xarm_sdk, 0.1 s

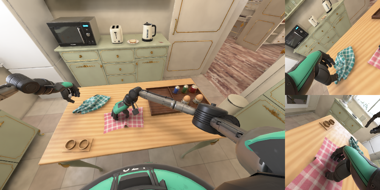R 413 76 15, 0 0 -100, -6 100 0, 48, tips 15 13 125, 21 77 126, 4 77 125, -13 77 122, -28 79 109. L 493 320 154, -1 -1 -100, -97 22 0, 30, tips 15 -25 124, 21 -69 126, 4 -69 125, -13 -70 122, -28 -72 109. Base. Head -8 46. Camera 89 -12 565, 67 -10 -74, -14 -99 0
right.set_servo_cartesian([412.9, 76.3, 15.3, -179.9, -0.2, -176.3])
right.set_gripper_position(429)
right.move_thumb(14.7, 13.1, 124.9)
right.move_index(20.9, 76.5, 125.6)
right.move_middle(4.0, 76.6, 125.3)
right.move_ring(-12.7, 77.4, 121.7)
right.move_little(-27.6, 79.3, 109.3)
left.set_servo_cartesian([493.0, 319.9, 153.8, 179.8, -0.6, -102.9])
left.set_gripper_position(261)
left.move_thumb(15.1, -24.6, 124.0)
left.move_index(21.0, -68.9, 125.6)
left.move_middle(3.9, -69.3, 125.0)
left.move_ring(-12.6, -69.6, 121.6)
left.move_little(-27.9, -71.9, 109.3)
base.move(0.0, 0.0, 0.0)
head.move(-8.0, 46.1)

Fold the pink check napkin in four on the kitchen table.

right.set_servo_cartesian([412.8, 75.6, 10.7, -179.5, -0.3, -176.4])
right.set_gripper_position(280)
right.move_thumb(15.7, 28.9, 122.3)
right.move_index(20.9, 69.4, 124.6)
right.move_middle(4.0, 73.5, 124.3)
right.move_ring(-12.7, 70.5, 121.7)
right.move_little(-27.6, 72.4, 109.3)
left.set_servo_cartesian([493.6, 320.1, 153.3, 179.7, -0.6, -102.9])
left.move_thumb(15.1, -24.5, 124.0)
left.move_middle(3.9, -69.9, 125.4)
left.move_ring(-12.5, -69.1, 121.9)
left.move_little(-27.9, -72.1, 109.4)
base.move(-0.1, 0.1, 0.0)
